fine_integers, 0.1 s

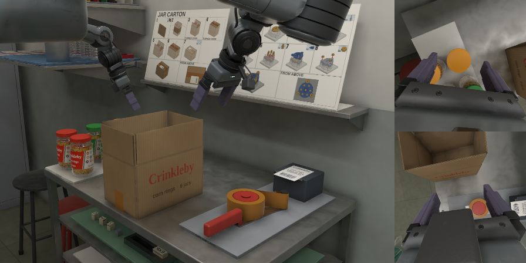R 455 -129 330, 5 53 -85, 100 -10 0, 94. L 640 391 229, 34 -25 -91, -58 -81 0, 91. Base. Camera -354 -757 525, 74 62 -26, 64 -77 1
45530,-12859,33028,-20031,-18191,-5757,9400,64012,39079,22929,27997,-8995,6218,9074,0,0,0

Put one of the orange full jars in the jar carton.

45520,-12851,33019,-20035,-18202,-5760,9400,64012,39078,21977,27997,-8996,6219,9074,0,-21,0
